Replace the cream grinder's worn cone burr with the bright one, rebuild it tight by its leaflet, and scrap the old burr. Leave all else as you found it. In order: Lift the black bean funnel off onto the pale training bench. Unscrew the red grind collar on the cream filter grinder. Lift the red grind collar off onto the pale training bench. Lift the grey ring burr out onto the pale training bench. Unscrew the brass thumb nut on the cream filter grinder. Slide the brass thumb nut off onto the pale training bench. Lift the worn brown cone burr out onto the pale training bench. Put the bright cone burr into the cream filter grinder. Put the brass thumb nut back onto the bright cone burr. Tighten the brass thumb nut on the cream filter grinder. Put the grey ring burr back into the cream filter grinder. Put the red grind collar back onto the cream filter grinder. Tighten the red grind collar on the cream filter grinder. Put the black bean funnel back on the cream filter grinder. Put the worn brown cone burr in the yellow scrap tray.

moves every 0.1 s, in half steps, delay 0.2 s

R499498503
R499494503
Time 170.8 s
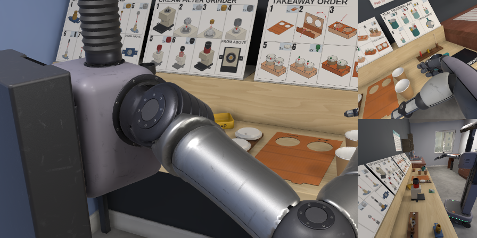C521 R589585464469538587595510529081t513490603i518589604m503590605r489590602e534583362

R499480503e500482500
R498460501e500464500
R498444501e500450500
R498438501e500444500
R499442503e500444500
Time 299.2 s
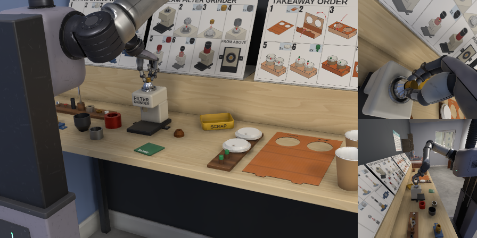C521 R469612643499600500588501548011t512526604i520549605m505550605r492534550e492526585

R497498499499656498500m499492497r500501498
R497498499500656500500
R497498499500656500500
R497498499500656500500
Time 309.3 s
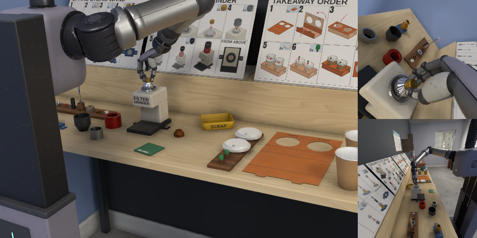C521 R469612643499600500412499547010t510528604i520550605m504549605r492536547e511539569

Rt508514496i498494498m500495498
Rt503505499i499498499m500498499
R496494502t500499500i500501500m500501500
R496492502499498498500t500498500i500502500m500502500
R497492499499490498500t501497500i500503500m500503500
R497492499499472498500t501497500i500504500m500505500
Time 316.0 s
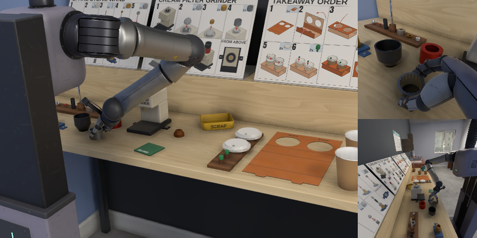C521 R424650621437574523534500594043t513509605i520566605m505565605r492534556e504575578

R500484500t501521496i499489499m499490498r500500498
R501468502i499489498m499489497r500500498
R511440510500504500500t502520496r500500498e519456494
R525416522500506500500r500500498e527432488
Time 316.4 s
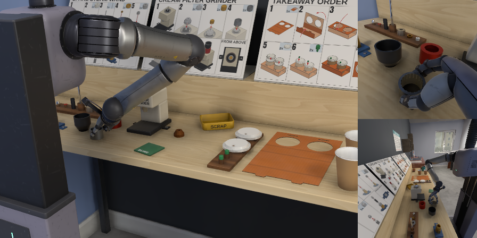C521 R425649621437574523534500594040t512512604i520564606m505565605r492534553e505574578

R541392532500508500500e532408479
R552380538500508500500r500500498e536390469
R560376541500510500500
R565376543500510500500
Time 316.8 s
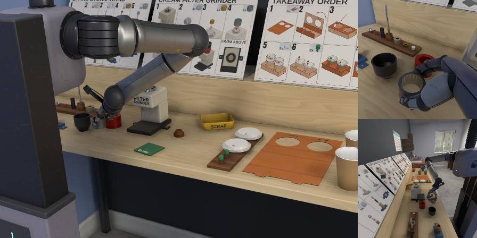C521 R428638623437574524536500593040t512512604i520564605m505565605r492534551e508566577

R571378543500510500500r500501498
R579382544500510500500
R588390544500512500500
R596402545500514500500
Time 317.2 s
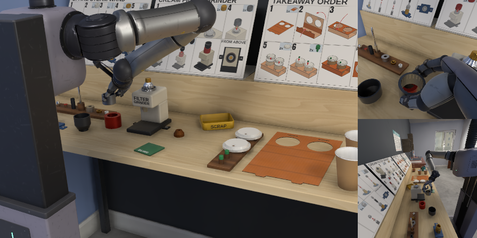C521 R438620630439574527541500591040t512512604i520564605m505565605r492534549e512548570

R609424543500516500500t503521496r500501499
R617448542500518500500
R609478535502518499500
R592502525502516499500
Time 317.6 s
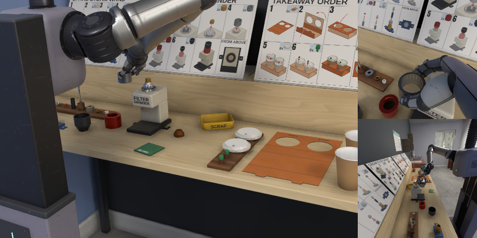C521 R453605637441574531547500588040t512512604i520564605m505565605r492535547e513533559

R559510515500512500500
R532508508
hold
hold
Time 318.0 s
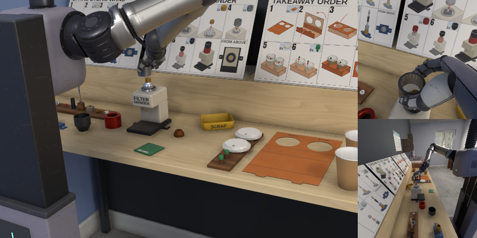C521 R469603642443574537555500584040t513512604i520564605m505564605r492536547e515531553

hold
R500516500503500501500
R500532500506500504500
R500550500508500508500
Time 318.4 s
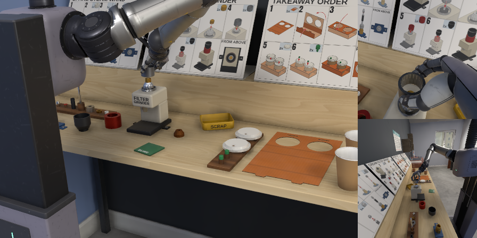C521 R470603642444574537555500583040t513512604i520564605m505564605r492536547e515531553

R499554498509500509500
R499548498506500508500t501521496m501490498
R499536498
R499522498
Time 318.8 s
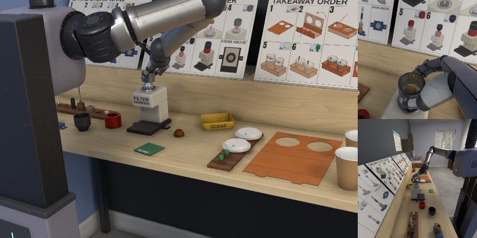C521 R470610642441570540555499583040t513512604i520564605m505564605r492536547e518543552

R501514497499500498500
R498512501497500493500
R496512502492500488500e494486520
R495510502492500488500
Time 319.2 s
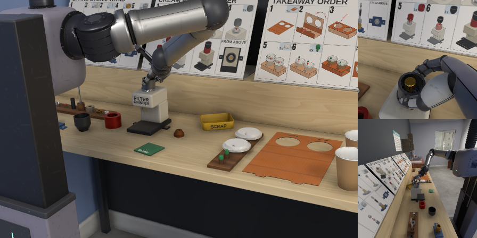C521 R470614642440569540555499583040t512512604i520564605m506565605r492536547e519546552

hold
hold
hold
hold
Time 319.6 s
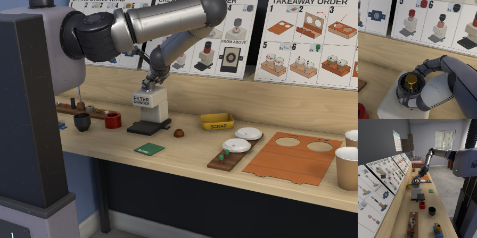C521 R470616642444574538555499583040t513512604i520564605m506564605r492536547e518544555

Rt501516498i499492499m499493498
R498494501t500505500i500497500m500497500
R498466501t500499500i500501500m500501500
R492438501499500498500t500498500i500502500m500502500
R465430511492500488500t500497500i500504500m500504500
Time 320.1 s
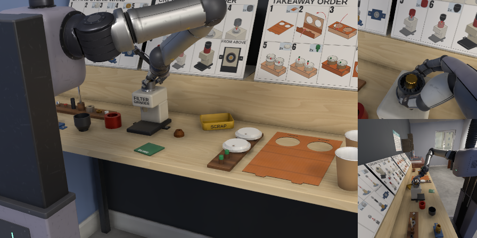C521 R470616642444574537555499583041t513511605i520564605m506565606r492536547e517543555

R435444520484498474500t500496500i500504500m500504500
R414472527477498464500t500490500i500512500m500512500r500499504
R405500527473496459500t500487500i500516500m500516500r500498505
R406528520472496458500r500498506e372432625
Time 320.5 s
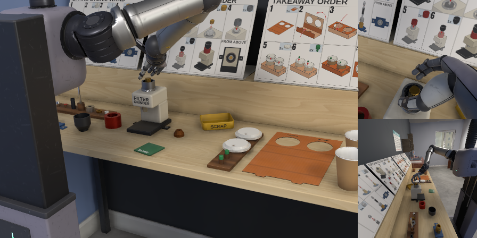C521 R465607644449579534555499584049t513507605i520569605m506569606r492536547e510528564

R410550514474496457500r500499505
R415570510474496457500
R416586507474496457500r500500502
R417600504473496459500m499500500
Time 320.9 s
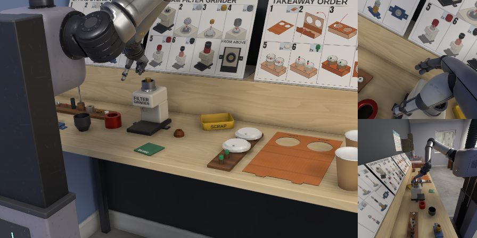C521 R453610647466591523553499585076t513495605i520583606m506584606r492533553e495520578

R419606501475496459500r500500501
R429598499477496464500e394570576
R442580497483496471500e429574556
R462552497487498482500e463558534
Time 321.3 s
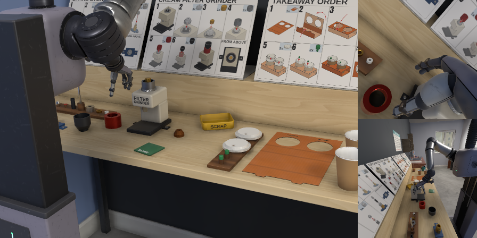C521 R441624648487599509551499586076t513495605i520584606m505584606r492533555e473523595

R481528497493498490500
hold
hold
R497500499
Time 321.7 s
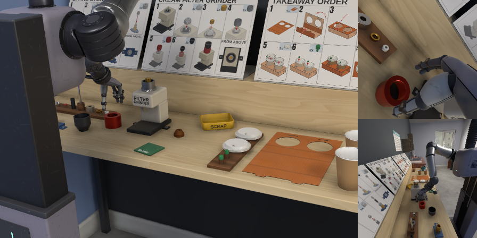C521 R435635647500600500550500587076t513495605i520584606m505584606r492534555e464533602

hold
R498502501t500504500i500496500m500497500
R499516498t500504501i500498501m500499500e511522504
R499534498t500515502i499493501m500493500r500501498e519546509
R499546498t500502500i500499500m500499500r500501500e520556511
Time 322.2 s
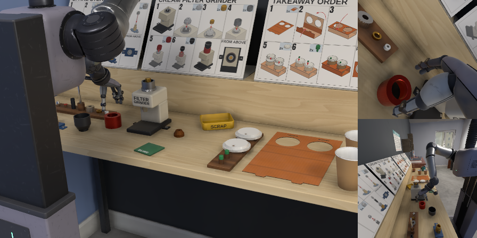C521 R434636647500600500550500587073t513497605i520581606m505583606r492534555e464534603

R499548498t500510501i499495500m500495500r500500498e516558511
R500546500t500494499i500502499r500500501e510550509
R499542498t500497498i500499499m500496499
R499530498t500491498i500499499m500496499
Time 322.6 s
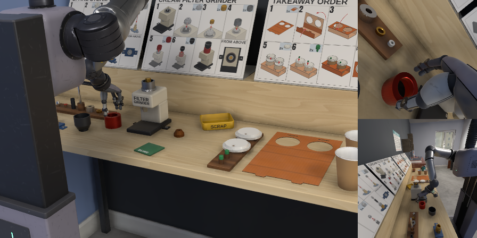C521 R434642647500600500550500587060t513505606i520577606m505579606r492534554e467542604

Rt500494499i500497500m500495500
Ri500495500m500495500
Ri500495500m500495500
Rm501500500
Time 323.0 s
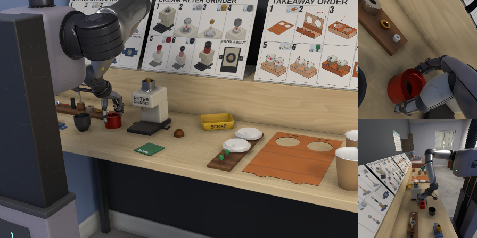C521 R434647647500600500550500587065t513497604i520576605m505573605r492534555e467546605

Ri500495500
Ri500495500m500502500
Ri500499500
Rt500513502i500496500m500494500r500500499
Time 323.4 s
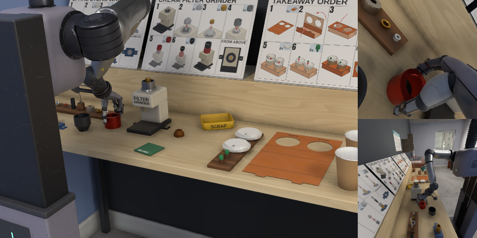C521 R434647647500600500550500587063t513496605i520570605m506572605r492534555e467546605

Rt501526501i499490499m500487498r500500497
R502498499t502536497i499485497m500483496
Ri499484497
Ri499483497m499485496r500500498
